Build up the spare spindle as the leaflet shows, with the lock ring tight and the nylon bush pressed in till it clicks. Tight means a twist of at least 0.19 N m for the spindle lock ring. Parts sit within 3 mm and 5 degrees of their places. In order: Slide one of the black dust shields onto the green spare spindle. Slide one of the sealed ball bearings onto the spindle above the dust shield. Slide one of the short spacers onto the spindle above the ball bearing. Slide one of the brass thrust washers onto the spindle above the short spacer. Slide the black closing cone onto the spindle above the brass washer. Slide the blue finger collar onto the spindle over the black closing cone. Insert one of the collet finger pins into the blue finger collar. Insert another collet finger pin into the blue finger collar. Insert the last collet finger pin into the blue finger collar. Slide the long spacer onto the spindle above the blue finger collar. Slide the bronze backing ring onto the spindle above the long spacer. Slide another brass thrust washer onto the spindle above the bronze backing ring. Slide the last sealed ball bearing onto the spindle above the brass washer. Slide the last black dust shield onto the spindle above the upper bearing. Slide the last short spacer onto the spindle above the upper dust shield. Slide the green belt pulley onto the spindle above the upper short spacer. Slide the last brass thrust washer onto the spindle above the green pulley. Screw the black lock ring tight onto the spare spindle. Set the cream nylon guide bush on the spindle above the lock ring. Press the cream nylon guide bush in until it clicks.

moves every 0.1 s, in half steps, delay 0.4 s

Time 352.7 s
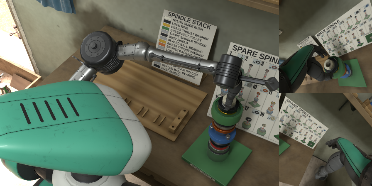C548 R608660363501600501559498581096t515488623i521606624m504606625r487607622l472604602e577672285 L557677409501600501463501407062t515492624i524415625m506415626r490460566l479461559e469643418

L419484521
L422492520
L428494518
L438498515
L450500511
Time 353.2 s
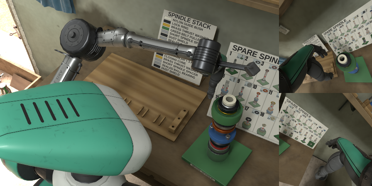C548 R608660363501600502559498581096t515488623i521606624m504606625r487607622l472604602e577672286 L543669412501600501463502407062t515492624i524415625m506415626r490460566l479461559e458635422

L468500507
L486500502
hold
hold
hold
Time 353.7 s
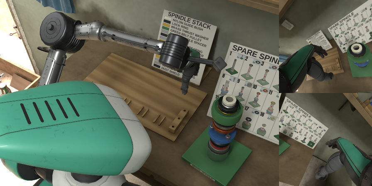C548 R608660363501600502559498581096t515488623i521606624m504606625r487607622l472604602e577672286 L526668416501600501463502407062t515492624i524415625m506415626r490460566l479461559e442636432

hold
hold
hold
L500498500
hold
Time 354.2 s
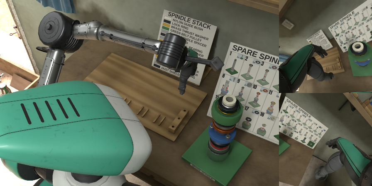C548 R608660363501600501559498581096t515488623i521606624m504606625r487607622l472604602e577672286 L526668416501600501463502407062t515492624i524415625m506415626r490460566l479461559e442636432

hold
hold
hold
hold
hold
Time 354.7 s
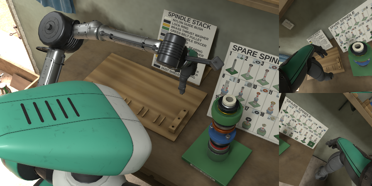C548 R608660363501600501559498581096t515488623i521606624m504606625r487607622l472604602e577672286 L526668416501600501463502407062t515492624i524415625m506415626r490460566l479461559e442636432

done
